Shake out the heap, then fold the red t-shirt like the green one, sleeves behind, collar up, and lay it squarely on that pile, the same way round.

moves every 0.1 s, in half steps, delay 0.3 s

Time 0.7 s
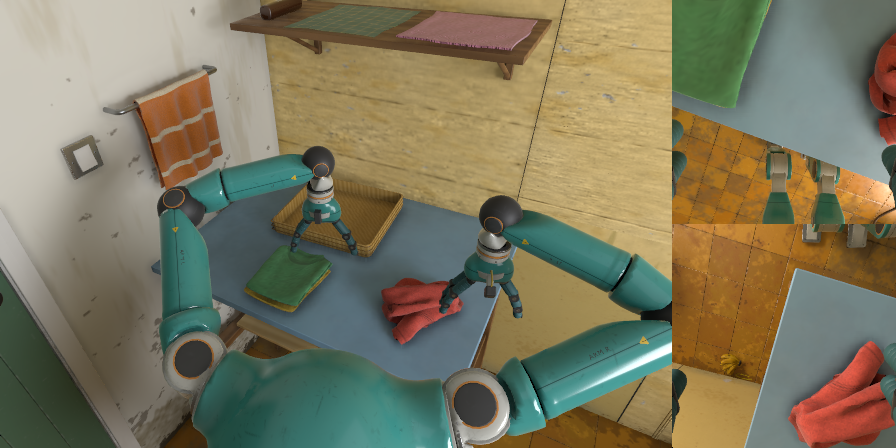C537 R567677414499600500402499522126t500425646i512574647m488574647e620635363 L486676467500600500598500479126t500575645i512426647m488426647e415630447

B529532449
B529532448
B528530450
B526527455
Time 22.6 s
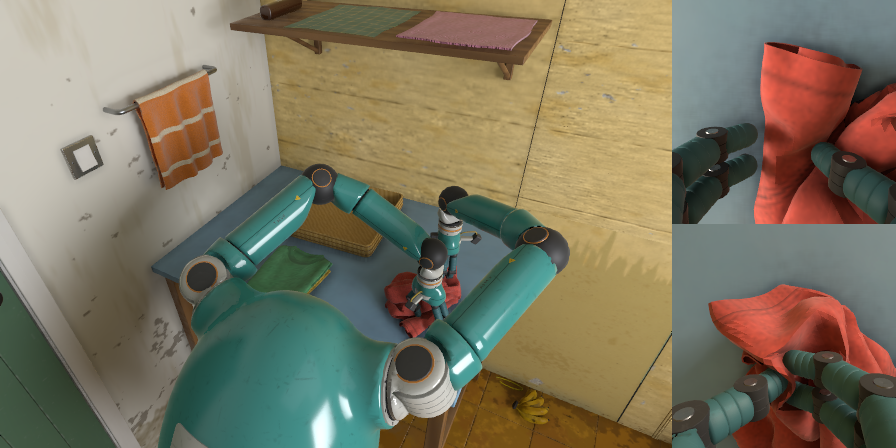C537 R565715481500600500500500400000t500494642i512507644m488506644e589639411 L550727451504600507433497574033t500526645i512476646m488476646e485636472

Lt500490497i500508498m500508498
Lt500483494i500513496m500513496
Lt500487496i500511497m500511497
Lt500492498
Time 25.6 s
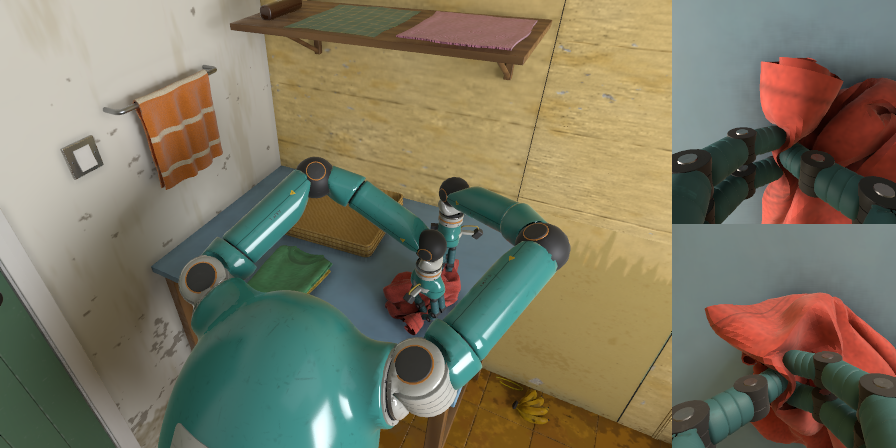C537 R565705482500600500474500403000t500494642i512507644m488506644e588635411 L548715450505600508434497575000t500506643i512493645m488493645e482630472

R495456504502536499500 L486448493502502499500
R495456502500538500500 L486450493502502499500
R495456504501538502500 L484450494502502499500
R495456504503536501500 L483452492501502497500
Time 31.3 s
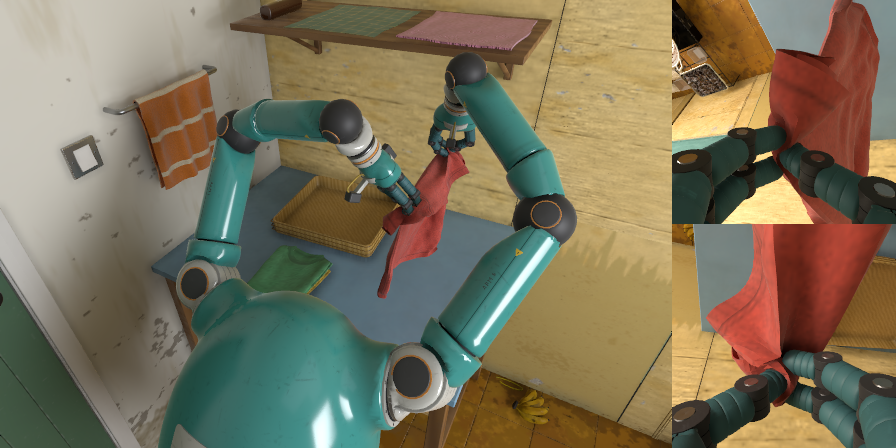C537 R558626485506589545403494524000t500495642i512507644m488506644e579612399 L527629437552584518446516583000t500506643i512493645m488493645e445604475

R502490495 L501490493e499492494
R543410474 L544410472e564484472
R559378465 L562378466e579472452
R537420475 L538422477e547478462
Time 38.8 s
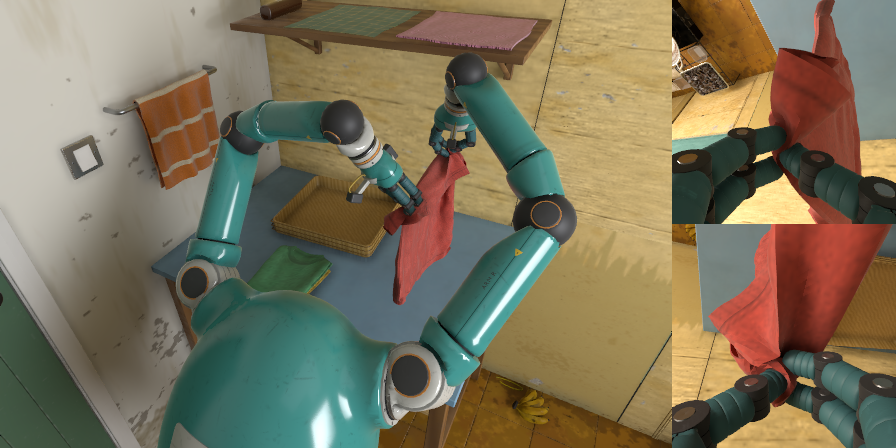C537 R563623483506589545403494525000t500495642i512507644m488506644e581611396 L532626434552584517446517583000t500506643i512493645m488493645e450604472

R555514456497504503500 L560526452494508501500
R549518461495504504500 L552526460494508501500
R540520467495504504500 L544528465493506503500
R532522473497504503500 L535530471493506503500
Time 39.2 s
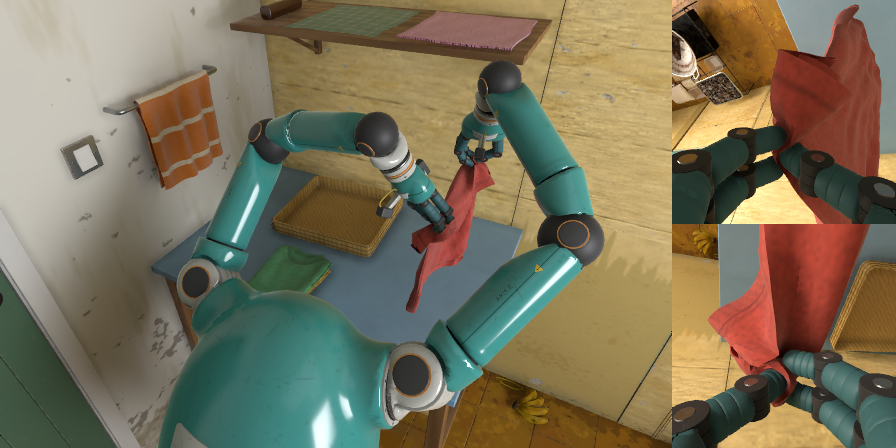C537 R576626473505590543404492528000t500495642i512507644m488506644e588615388 L546632424551585509450521584000t500506643i512493645m488493645e464607467

R524522476497504503500 L528530475493506503500
R518522481 L520530480493506505500
R512524488496502502500 L513530485493506505500
R506526493 L507532490493506505500
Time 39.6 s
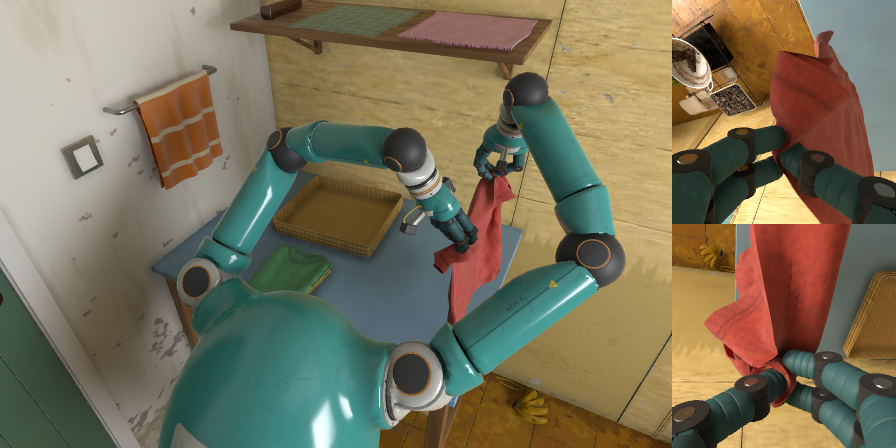C537 R583631466503592540405490531000t500495642i512507644m488506644e593619382 L554638417549587503454524585000t500506643i512493645m488493645e472610463

R498528496497500503500 L498534496493504505500
R485532505 L484534503496504506500
R471536513499500503500 L471536513497504508500
R459540520499500503500e500502509 L459538520495504509500
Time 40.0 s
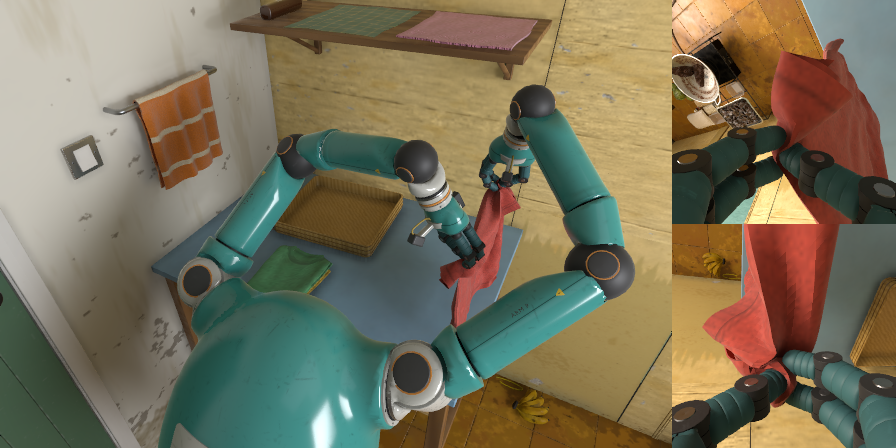C537 R585636464502592538406489532000t500495642i512507644m488506644e596622379 L556645415546589496456526586000t500506643i512493645m488493645e476614465

R452544525500498504500e497500514 L452538525496504511500
R450546526500498504500 L450538526497504512500
R452546525500500504500 L452540525497504512500e471510533
R456542524500500504500 L456540524499502512500
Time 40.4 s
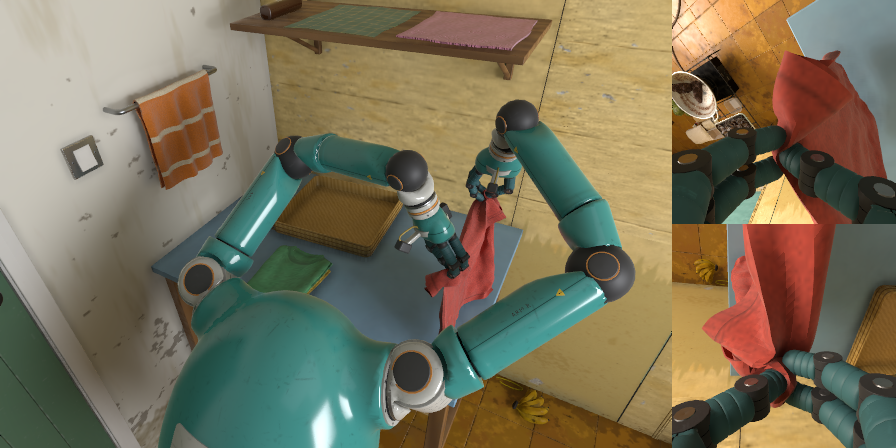C537 R576645468499593537406487531000t500495642i512507644m488506644e596623381 L548653419540591493457526586000t500506643i512493645m488493645e472619473

R459542522 L459538522498502510500
R463542521499500503500 L461538521498502510500
R461542521499500503500 L461540521498502510500
R461542521500500504500 L461540521498502510500
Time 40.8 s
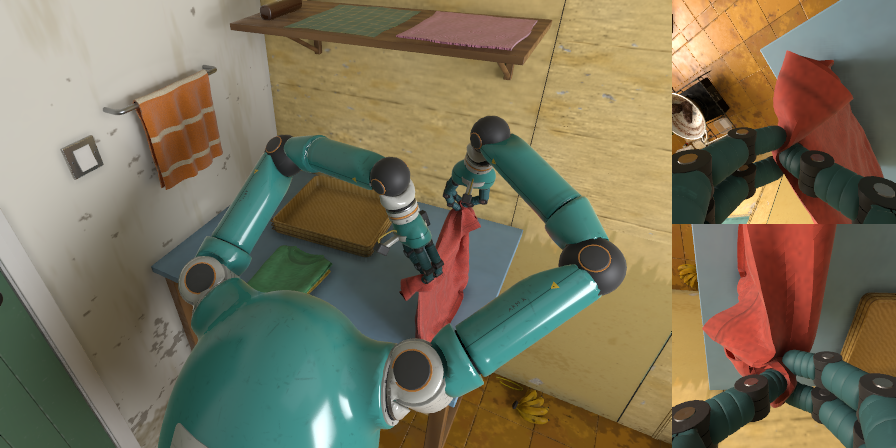C537 R565656474497593537406485531000t500495642i512507644m488506644e595624386 L536663424532594490457524587000t500506643i512493645m488493645e465622480

R461542521500500504500 L462540519498504510500
R463542521 L462538519498504510500
R463542521499502503500 L463540521498502510500
R463542521500502504500 L463540521497502508500
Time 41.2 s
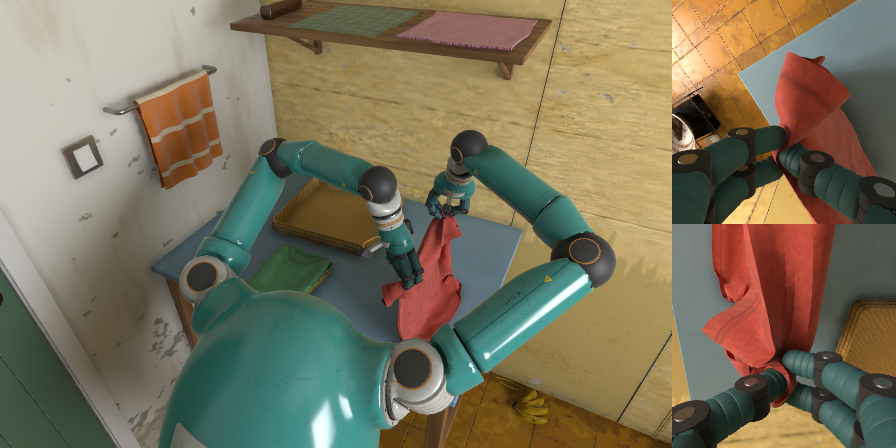C537 R557665478495593536407482531000t500495642i512507644m488506644e594626391 L529671428526596488457523587000t500506643i512493645m488493645e460627486

R463544521 L461540521497502508500
R463542521499500503500 L461540521500502509500
R462542519500502504500e487506530 L463540521500502509500
R463544521500502504500e488506527 L465540520500502509500
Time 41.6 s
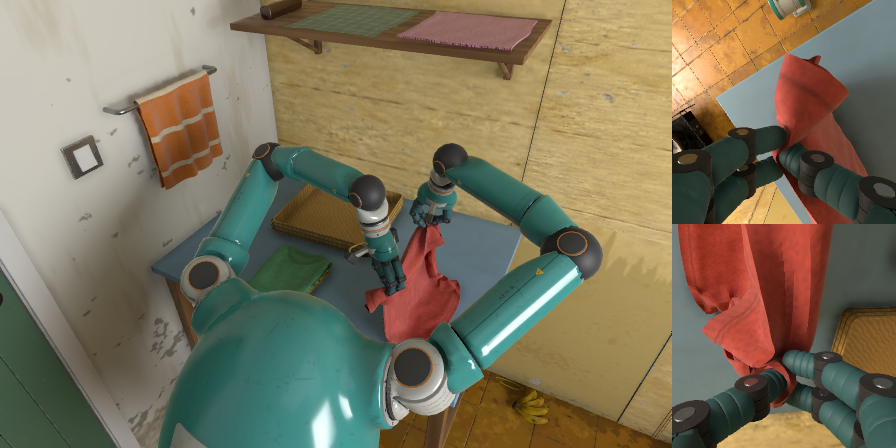C537 R549674482493593536407481532000t500495642i512507644m488506644e593629398 L520680433520597485457522588000t500506643i512493645m488493645e454632492

R461542521 L464540518500502509500
R463542521499500503500 L462540519499502507500
R462544519500502504500 L463540521499502507500
R462544519 L465540520500502509500
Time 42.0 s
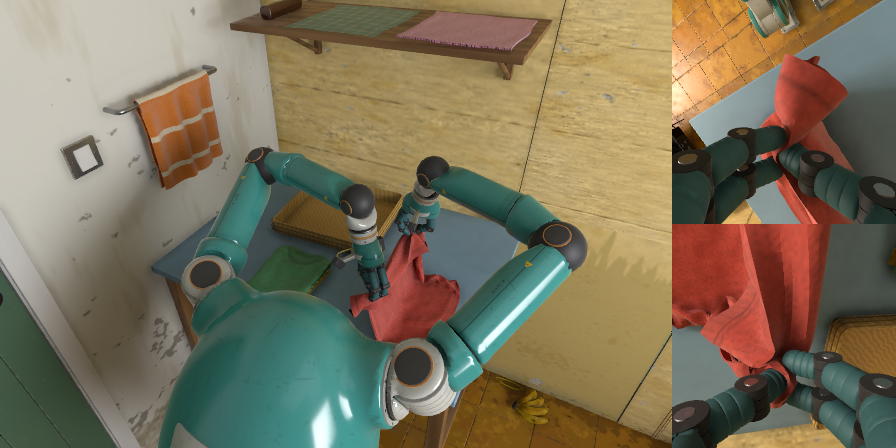C537 R541684487491593535408479533000t500495642i512507644m488506644e590630405 L512689437513598485457519588000t500506643i512493645m488493645e449637496

R462542519499500503500 L464538518500500509500
R462544519500500504500 L464538518500500509500
R465544520 L465540520500502509500
R464544518499502503500 L465540520501502506500
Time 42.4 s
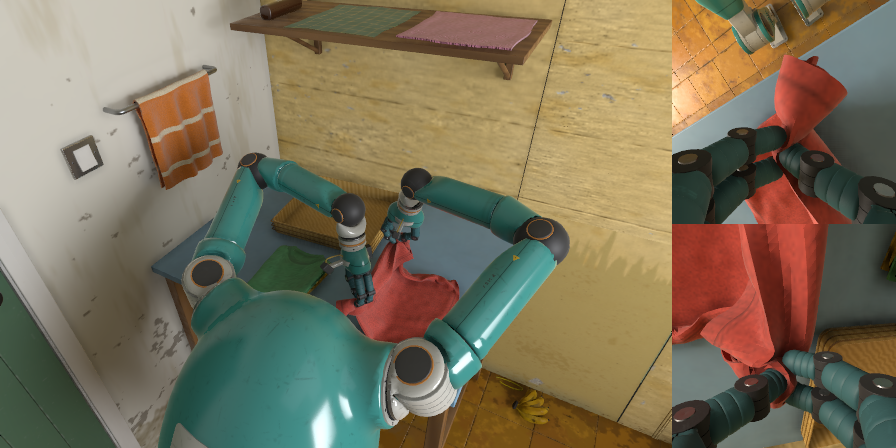C537 R532693491489593534409477534000t500495642i512507644m488506644e586634412 L504698441507598484457518588000t500506643i512493645m488493645e443643499

R462544519500502504500 L464540518501502506500
R462544519500500504500 L466538517501502508500
R464544518 L466538517501502508500
R464544518499502503500e472518532 L466540517501500508500
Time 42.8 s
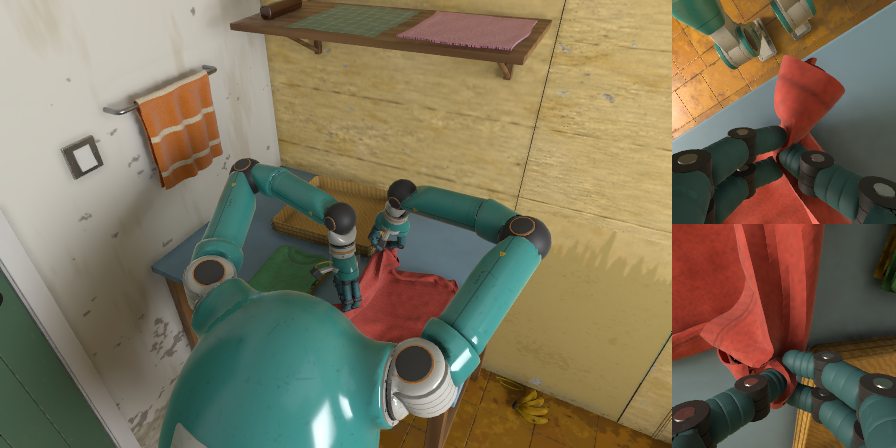C537 R524703495487593534410475535000t500495642i512507644m488506644e582639419 L496707446502599484457515589000t500506643i512493645m488493645e436648501

R462544519500502504500e473518529 L466540517501500506500
R464542518 L469536518501502506500
R467540514499500503500 L470534515501502506500
R474530511 L477528512501500506500
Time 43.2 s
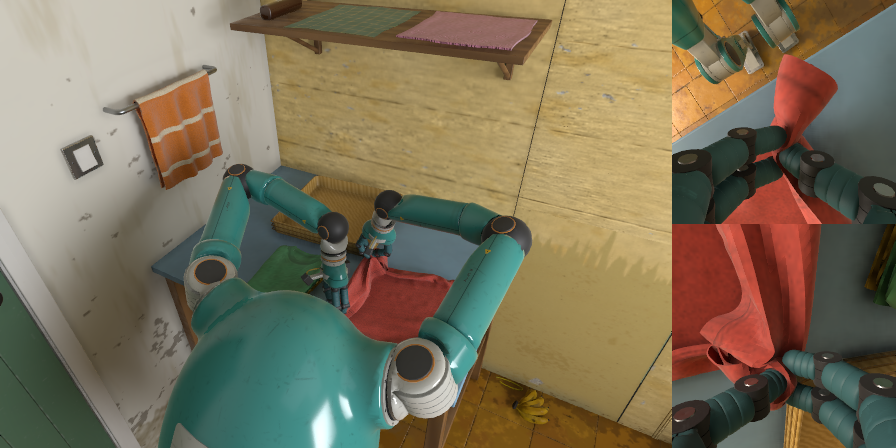C537 R515713498485593533410473535000t500495642i512507644m488506644e576643426 L489715449496599484456512589000t500506643i512493645m488493645e431652503

R484520507501500502500 L484518509502500504500
R492510506 L493508503
hold
R500500500
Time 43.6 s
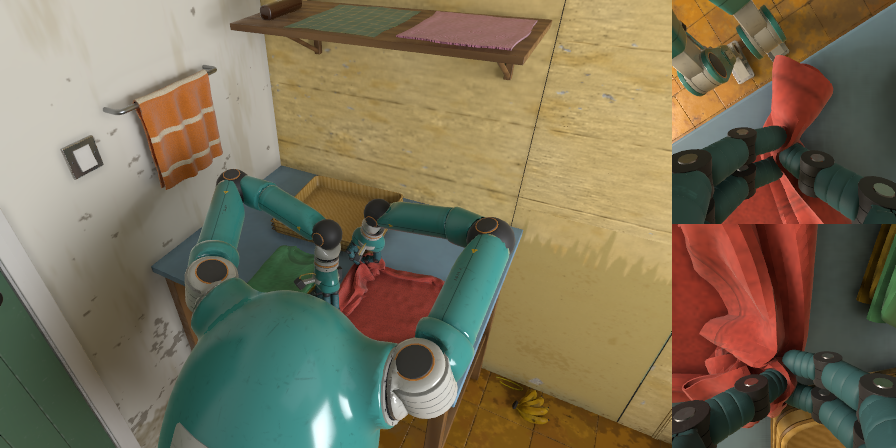C537 R510720501484593533411472535000t500495642i512507644m488506644e572647430 L483721452492599485457510590000t500506643i512493645m488493645e427656503

L500500500
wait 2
Li500521488
Rt500519489i500484493m500485493 Lt500480488i500517491m500517491
Rt500504498i500496499m500497499 Lt500495498i500504498m500504498
Rt500492502i500505502m500506502 Lt500507502i500494501m500495501
Rt500490503i500507502m500508502 Lt500509503i500493502m500493502
Rt500490503i500508502m500509502 Lt500510503i500493502m500493502
Rt500492502i500507501m500507501 Lt500508502i500494501m500494501
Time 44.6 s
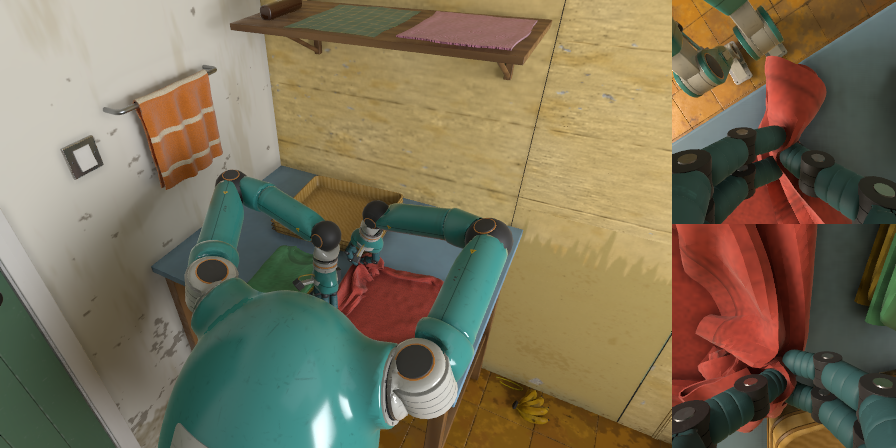C537 R509720501483593533411471535000t500493643i512508645m488507645e572648431 L483722452492599485457510590000t500507643i512492645m488492645e427656503

Li500496500m500496500
Rt500498500i500502500 Lt500502500
hold
Rt500497500i500503500m500503500 Lt500502499i500497500m500497500
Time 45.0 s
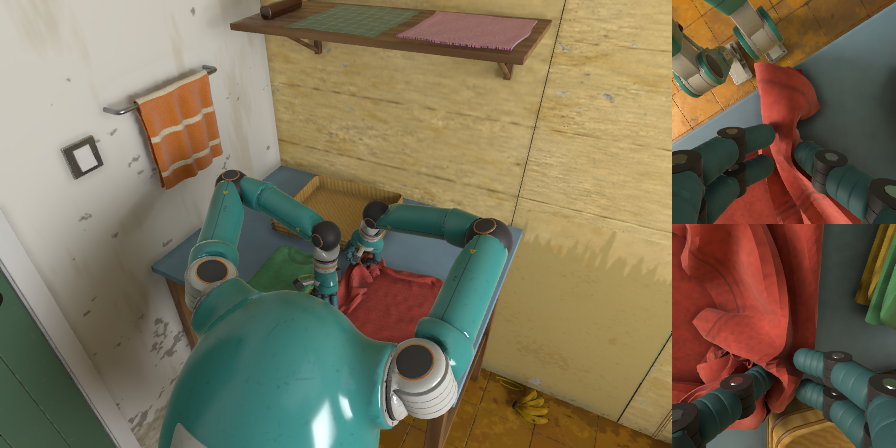C537 R509720501483593533411471535016t500483646i512516646m488516647e572648431 L483722452492599485457510590016t500517646i512485647m488485647e427656503

Lt500503500i500497500m500497500
Lm500497500
hold
Rt500497500i500503500m500503500 Lt500503500i500497500m500497500
Ri500503500m500503500 Li500497500m500497500
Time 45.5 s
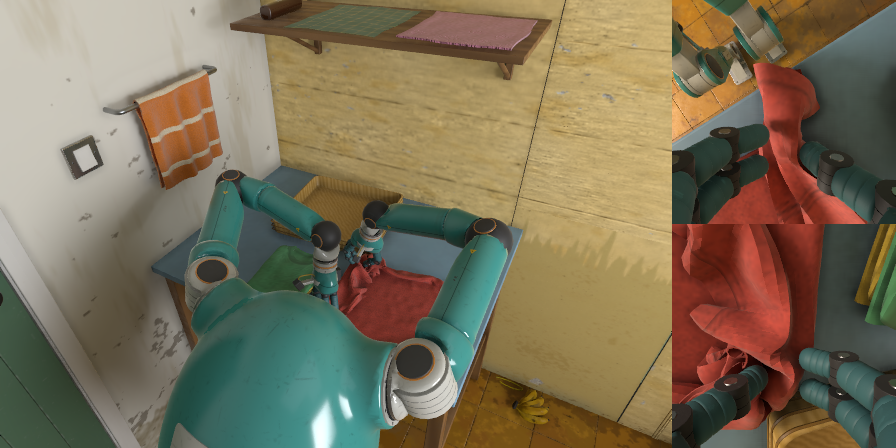C537 R509720501483593533411471535023t500479646i512519647m488519647e572648431 L483722452492599485457510590023t500520646i512481647m488481647e427656503

Rm500503500 Li500497500
hold
Rt500497500i500503500m500503500 Lt500503500i500497500m500497500
Rt500497500i500503500m500503500 Lt500503500i500497500m500497500
Rt500497500 Lt500503500i500497500m500497500
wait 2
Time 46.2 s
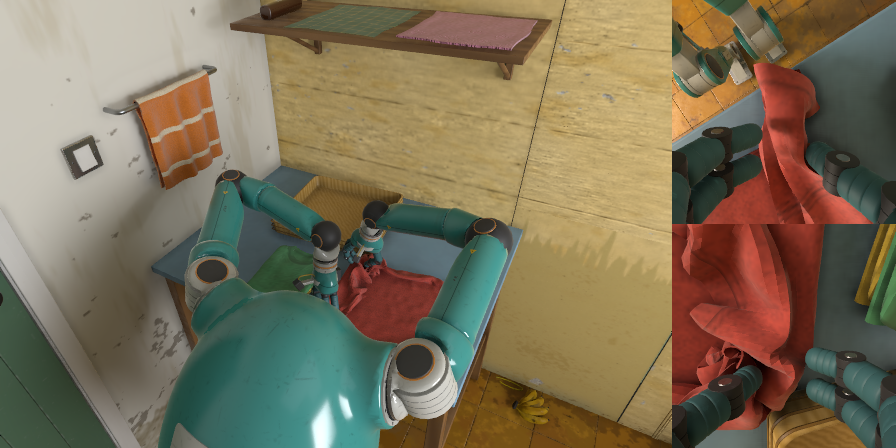C537 R509720501483593533411471535031t500475646i512524647m488524647e572648431 L483722452492599485457510590031t500525646i512477647m488477647e427656503

hold
R502484499t500499500i500501500m500501500 L501484502
R505464496499498498500i500502500 L503464501500502500500t500501500i500499500m500499500
R508442494498494495500t500499500 L503444503500506500500
R509432492497492493500i500501500m500501500 L506432504498508501500e495458493
R512440493499490492500 L506442504498510501500m500499500
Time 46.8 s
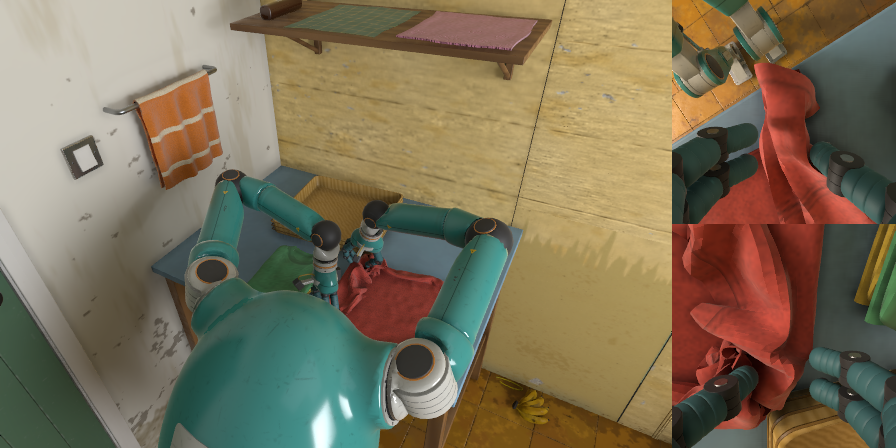C537 R510718501484593533411472535035t500474646i512525647m488525647e572646430 L483719453492599485457510590034t500526646i512475647m488475647e426654503

R516458491499486492500 L507460501499512498500
R518472492498484490500 L509474500499514498500
R518476492500482489500 L512478501499516498500
R520478491500478489500 L513480501498518496500
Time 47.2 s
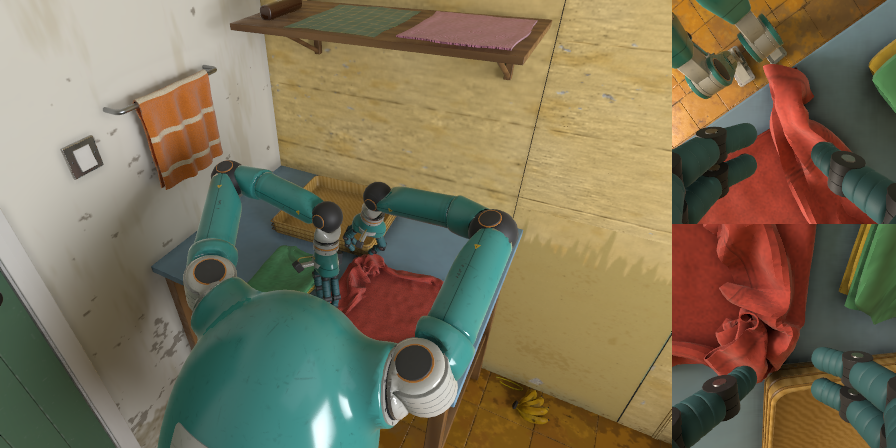C537 R512705499486594531407477529036t500473646i512526647m488526647e572639427 L484707453491598485463511592036t500527646i512474647m488474647e426647501

R522480490500476489500 L514482498500518496500
R524482490500476489500 L516484497500520496500
R524484490500474489500 L518484496500522496500
R524484490499470487500 L520486496498524496500
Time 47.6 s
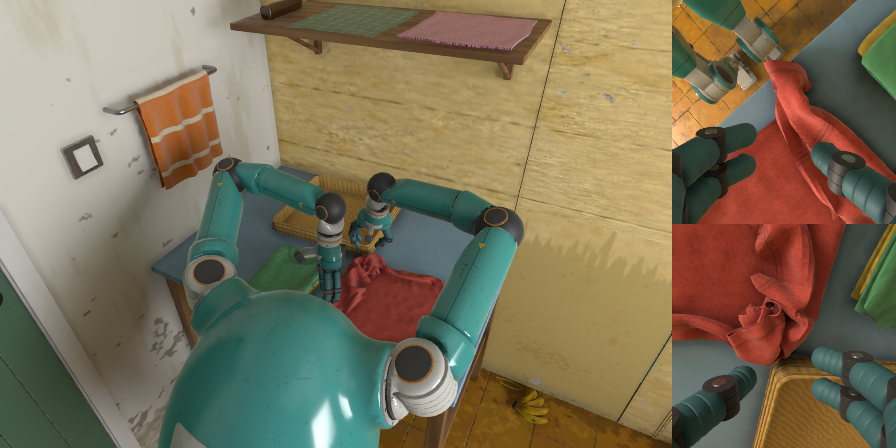C537 R516700497489595529402485515036t500473646i512526647m488526647e574637425 L487702453492599485475512596036t500527646i512474647m488474647e429645501

R526484489499468487500 L519486494498524496500
R526486489500468489500 L521488493500524496500
R527488488497468488500 L521488493502526495500
R528490490497466488500 L524490494500528496500
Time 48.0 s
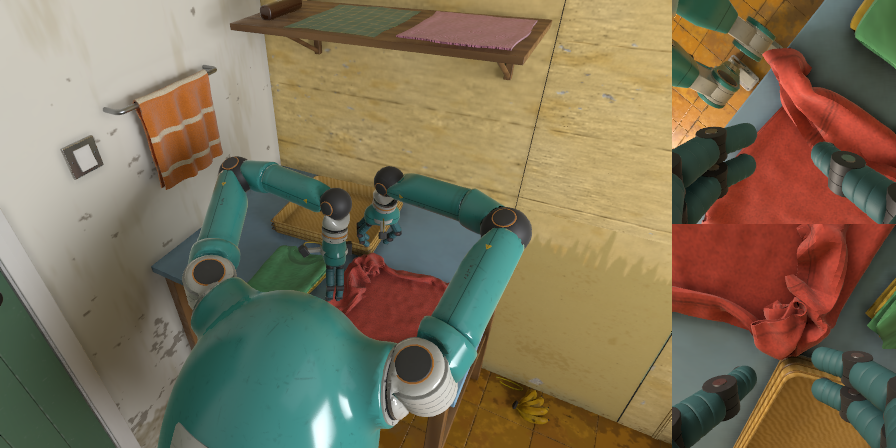C537 R522696495492596526400493493036t500473646i512526647m488526647e577636422 L491698452492599486492513599036t500527646i512474647m488474647e433645501

R526488491500464489500 L524490494500528496500
R528490490500464489500 L523492492500528496500
R528492490499464487500 L522492490500528496500
R528494490499464487500 L522494490500528496500
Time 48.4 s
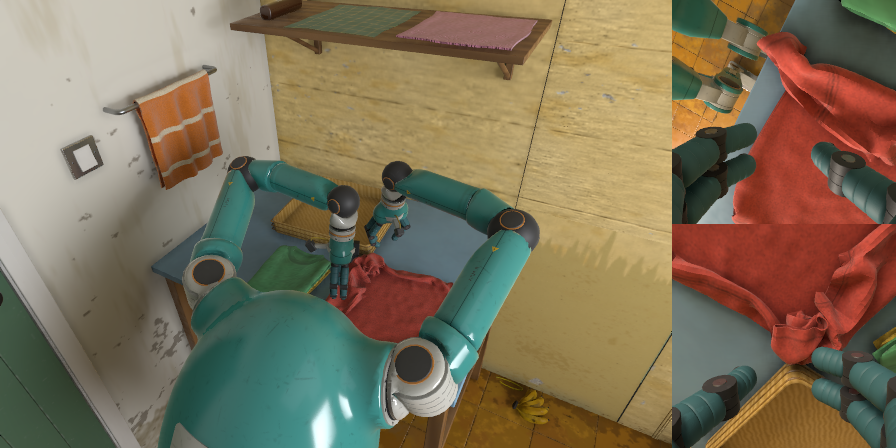C537 R528693492493597523405501468036t500473646i512526647m488526647e580636420 L496696451493599488513513598036t500527646i512474647m488474647e439645500

R526494491498464490500 L525494491500528496500
R526494491498464490500 L523496492500528496500
R526494491498464490500 L523496492500528496500
R524496490498464490500e510498487 L522498490500528496500
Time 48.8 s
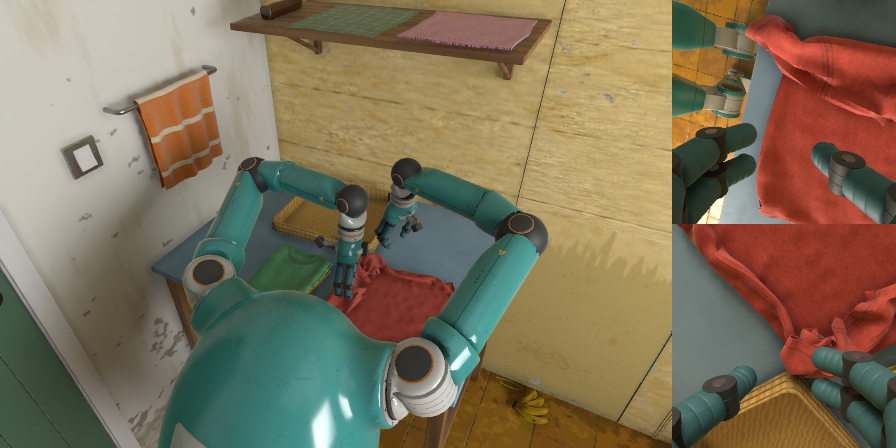C537 R534692490496598521418509443036t500473646i512526647m488526647e582636417 L501694449494599490534512593036t500527646i512474647m488474647e446646499

R526498489497466493500e510496487 L522498490502528495500e523498492
R525498491497466493500 L520498491502528495500
R523498492499468492500 L520498491500526496500
R523502492499468492500 L518502492499526498500
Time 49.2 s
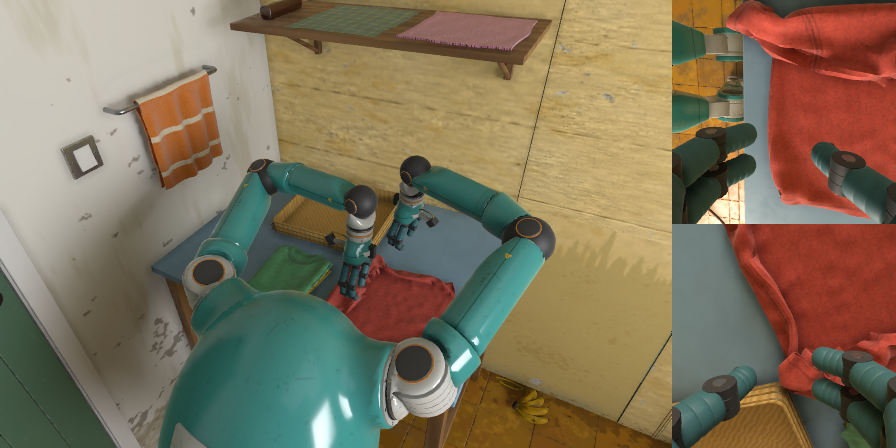C537 R540691488497598518437512423036t500473646i512526647m488526647e585636415 L506693447495599491554510584036t500527646i512474647m488474647e451646498

R523500492497468493500 L518500492501526497500
R523500492498470495500 L520500491501526497500
R522500490498470495500 L520500491501526497500
R522500490497468493500 L518500492501526497500
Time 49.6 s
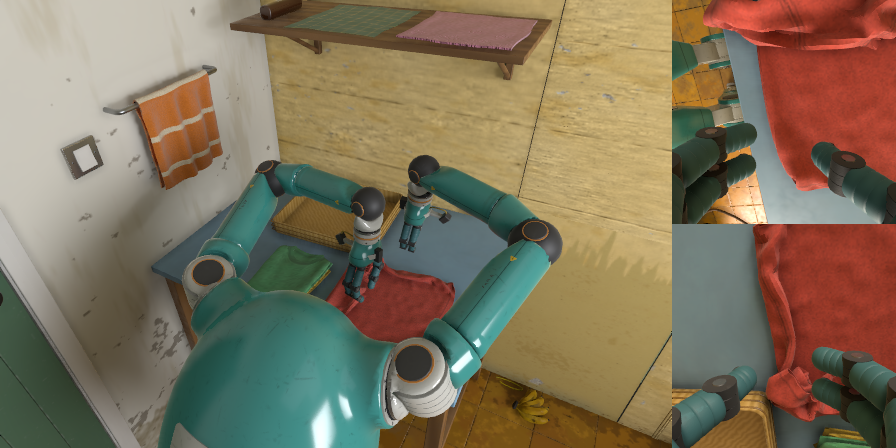C537 R545691486498599516459514410036t500473646i512526647m488526647e587637413 L510693445495600493570508571036t500527646i512474647m488474647e456647496

R521500493497468493500 L518500492500526496500
R521502493496468495500 L520500491500526496500
R521502493496468495500 L520500491501526497500
R523502492498470495500 L520500491501526497500
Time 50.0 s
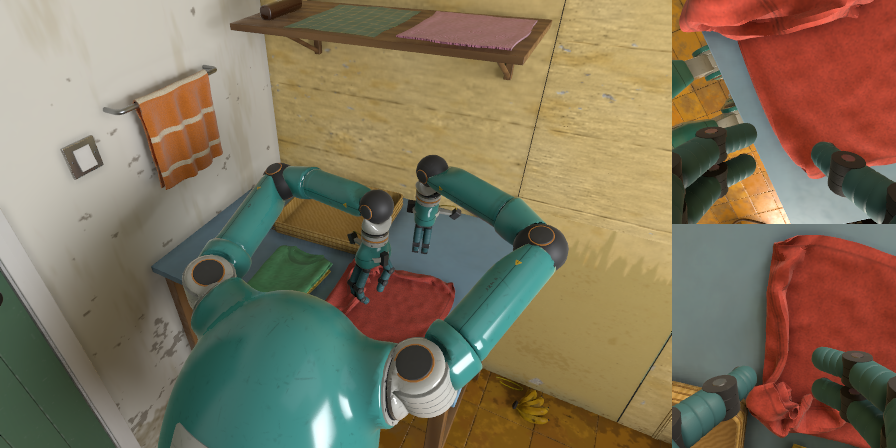C537 R550690484499599513482513402036t500473646i512526647m488526647e589638411 L514693444496600494583506555036t500527646i512474647m488474647e461648494

R522500490498470495500 L518502492501526497500
R520502491497468497500 L518502490501528497500
R519502494497468497500 L519502489501526497500
R521502493496468495500 L520502491501526497500
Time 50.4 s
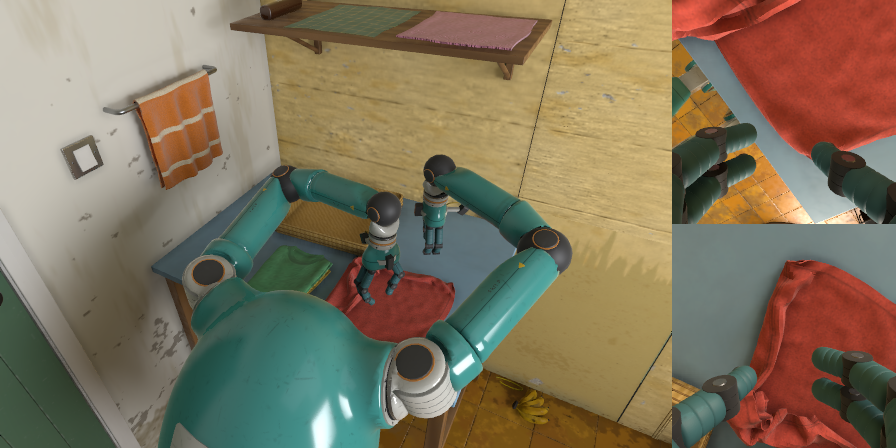C537 R555691482500599511506511401036t500473646i512526647m488526647e591639409 L519693442497600496592504538036t500527646i512474647m488474647e465649492

R521502493496468495500 L520502491501528497500
R519504494497468497500 L519500489502528499500
R520504491497468497500 L519502489502528499500
R520506491495468498500 L519502489501526497500
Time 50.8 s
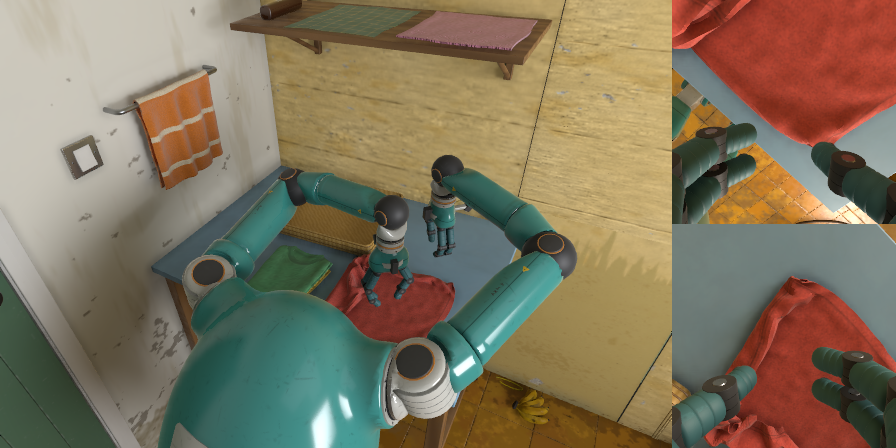C537 R559691481500600508531507405036t500473646i512526647m488526647e592641408 L523694440498600497598503518036t500527646i512474647m488474647e470650490

R519506494495468498500e504502494 L519502489501526497500
R517506495497468499500e504500494 L520502491501528497500
R519504494497470499500 L520504491502528499500
R521508493496470500500 L519504489502528499500
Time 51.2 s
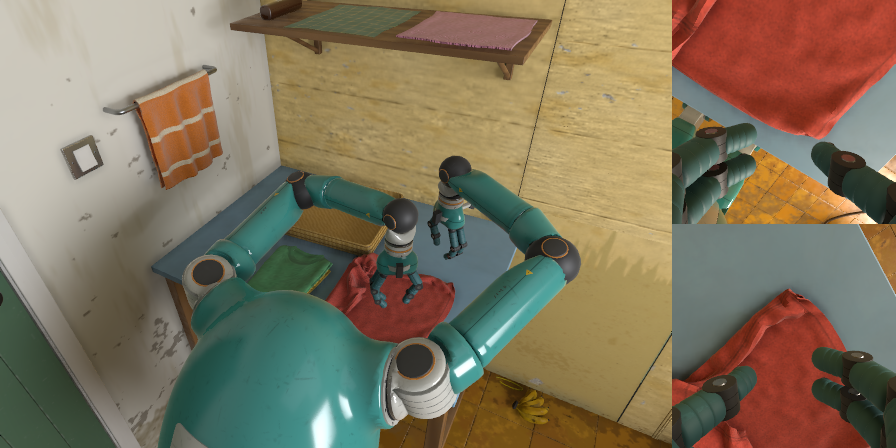C537 R564692479500600505553504415036t500473646i512526647m488526647e593642407 L527694438499600498600501497036t500527646i512474647m488474647e474651487

R521508493496468500500 L519504489501528497500
R517508495497468499500 L519504489501528497500
R515508495497472499500 L518504490500524500500
R514508496497478499500 L513504490500520500500
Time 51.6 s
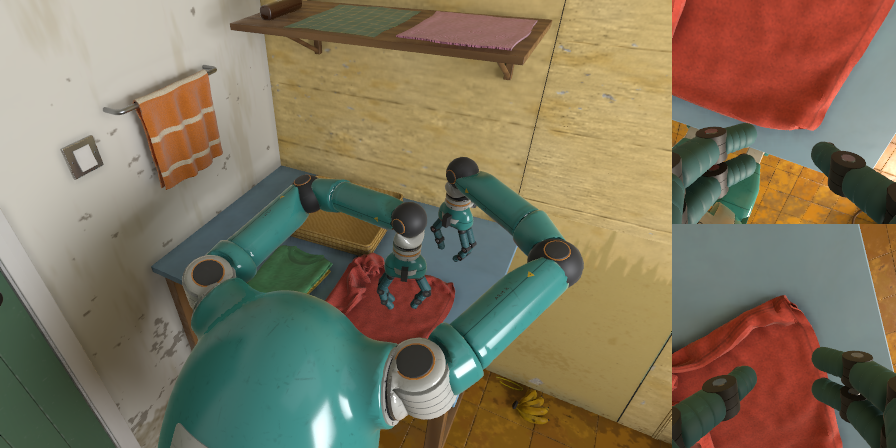C537 R568694477500600502572502430036t500473646i512526647m488526647e595643406 L532695436499600499597501476036t500527646i512474647m488474647e478652485

R508504499498486501500 L508504494502514499500
R504502498498494501500
R499500498500498500500 L502500499
hold
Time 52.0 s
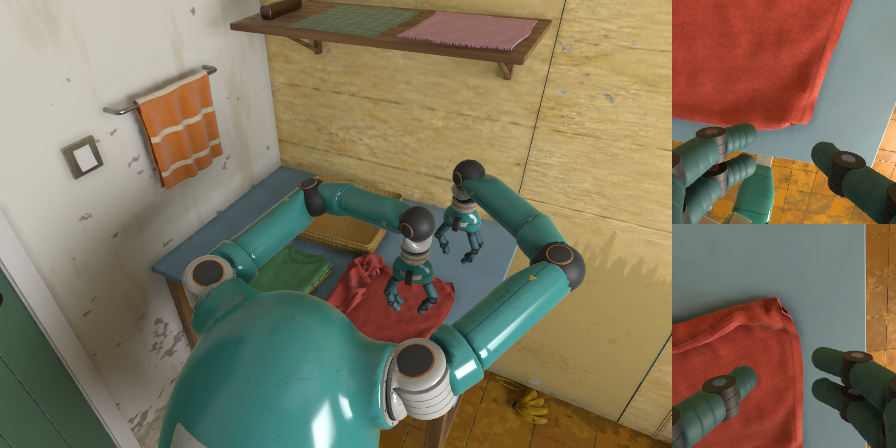C537 R572696476500600500584500445036t500473646i512526647m488526647e595645405 L535696434499600500591501459036t500527646i512474647m488474647e481652482

R500500500
R501502502 L500502500
R501514508500496500500 L502514495499504498500
R500528515500492500500 L509528490497508499500
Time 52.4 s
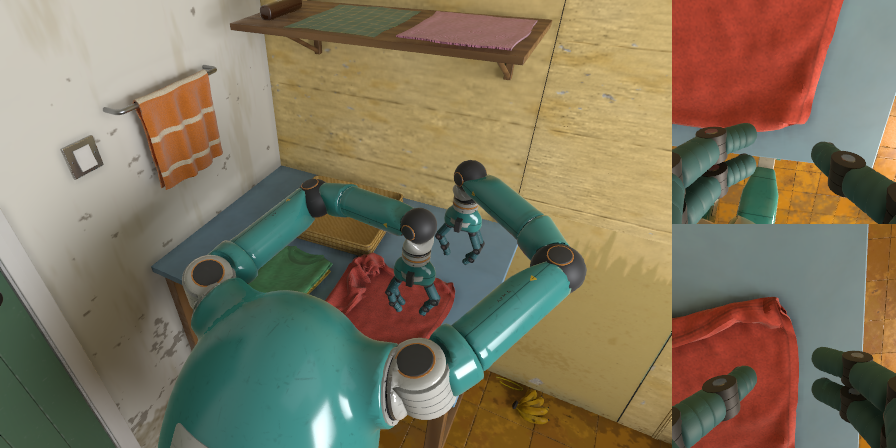C537 R572696476500600500585500447036t500473646i512526647m488526647e595645405 L536696433499600501591501458036t500527646i512474647m488474647e481652482

R502546523500490500500 L512546484498510501500
R503560527499488498500 L513560481500512500500
R502566523499488498500 L512568482499512498500
R501568517502490499500 L508568488499510498500
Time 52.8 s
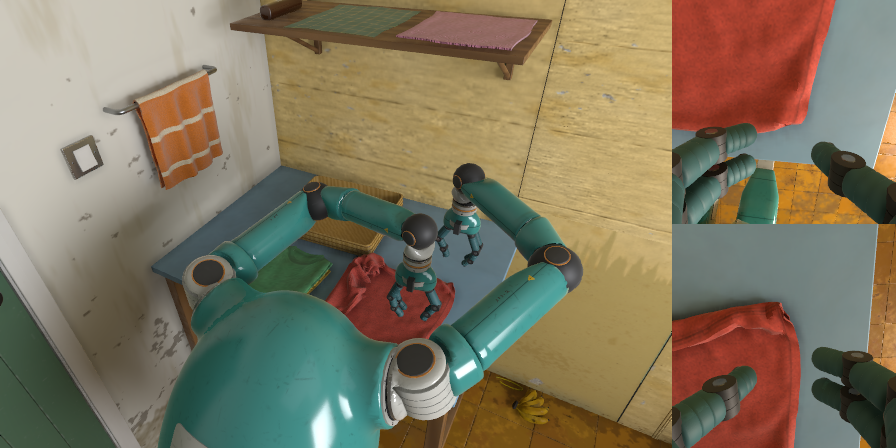C537 R572701479500600500587500451036t500473646i512526647m488526647e595648408 L537702431500600500589500454036t500527646i512474647m488474647e483656481

R500568511e501526506 L505568491
R500566504500498500500 L502566495500502500500
R501554502 L501556497
R500538500 L500540500
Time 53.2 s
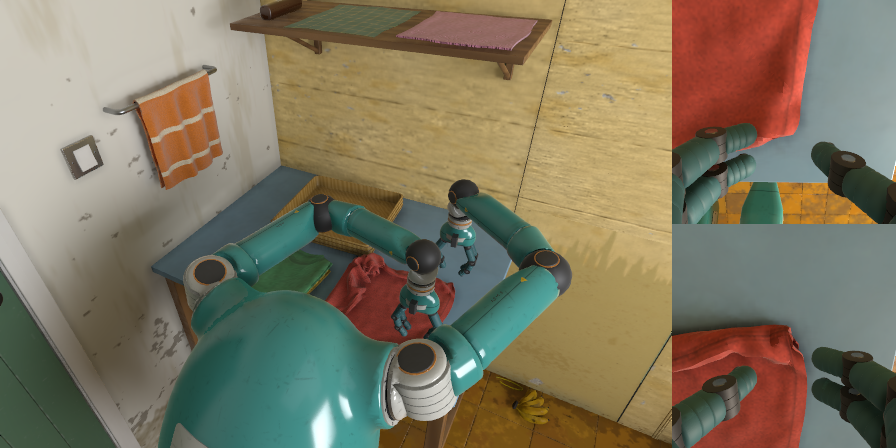C537 R572716483500600500591500458036t500473646i512526647m488526647e594655411 L539717428500600499585499448036t500527646i512474647m488474647e485664480

R500518500 L500518500
hold
L500500500
R500500500
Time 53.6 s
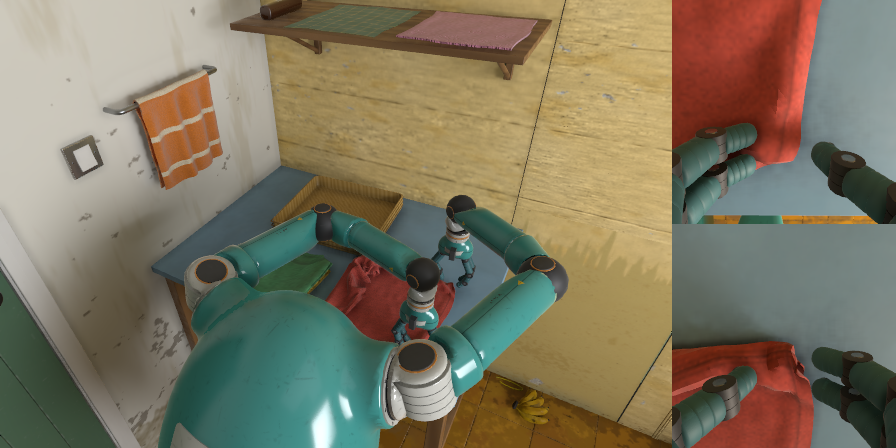C537 R572725483500600499591499458036t500473646i512526647m488526647e594658412 L540726428500600499585500447036t500527646i512474647m488474647e485669480

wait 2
R500502500 L500502500
R500504500 L500504500
R500506500 L500504500
R500506500 L500504500
R500504500 L500504500
